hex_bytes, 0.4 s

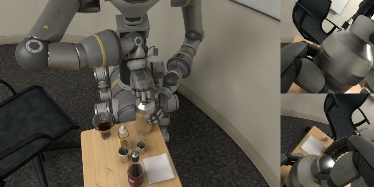R 18 573 535, 6 100 -1, 19 -2 -98, 30, tips 13 17 104, 20 61 105, 3 59 104, -9 36 47, -18 35 43. L 21 668 536, -88 26 -40, -41 3 91, 69, tips 13 2 105, 17 -81 106, 3 -79 105, -11 -78 103, -23 -77 91. Camera 1431, 0 72 70, 100 0 0

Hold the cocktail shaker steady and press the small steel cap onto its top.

800801822800800800AB67CE6128CB81F90184B7F68E08568008008008008008008008008008008008005227F880A80C8008008008008008007FC7F17FB800800800
